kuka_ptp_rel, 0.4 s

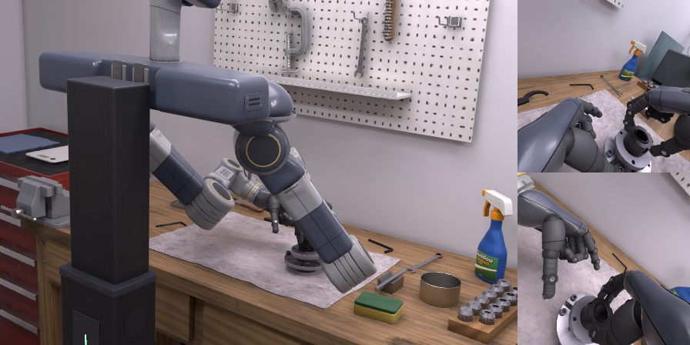R joints 48 38 -88 120 9 -93 54, 434 -113 95, 3 0 -100, 100 -3 3, 42, tips 15 18 124, 24 74 125, 6 76 126, -10 43 56, -22 42 51. L joints -57 49 90 84 12 -98 -32, 472 -46 90, -35 -74 -57, -90 43 0, 67, tips 15 9 124, 16 -102 125, 6 -44 75, -10 -40 66, -21 -39 60. Torso joints 679. Base. Camera -932 -956 677, 78 57 -26, 60 -80 4

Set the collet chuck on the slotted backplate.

R: PTP_REL {A1 0.31, A2 -0.24, A3 -0.38, A4 -0.17, A5 -0.27, A6 0.36, A7 -0.06}
R: GRIP(27.1)
L: GRIP(66.9)
